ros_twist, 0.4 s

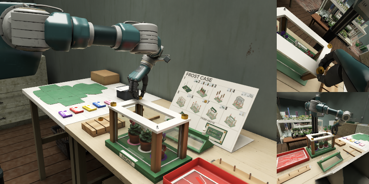R 536 -44 212, 0 -1 -100, -100 -3 0, 18, tips 14 29 124, 24 62 125, 6 62 125, -10 42 56, -22 42 51. Base. Camera -139 -849 565, 61 73 -30, 77 -64 1

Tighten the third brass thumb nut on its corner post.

twist: {linear: {x: 0.001, y: -0.003, z: -0.001}, angular: {x: 0.02, y: -0.02, z: -2.16}}
gripper: {position: 0.003}
thumb: {thumb_x: 0.000, thumb_y: 0.000, thumb_z: 0.000}
index: {index_x: 0.000, index_y: 0.000, index_z: 0.000}
middle: {middle_x: 0.000, middle_y: 0.000, middle_z: 0.000}
ring: {ring_x: 0.000, ring_y: 0.000, ring_z: 0.000}
little: {little_x: 0.000, little_y: 0.000, little_z: 0.000}
cmd_vel: {linear: {x: 0.000, y: 0.000}, angular: {z: 0.000}}
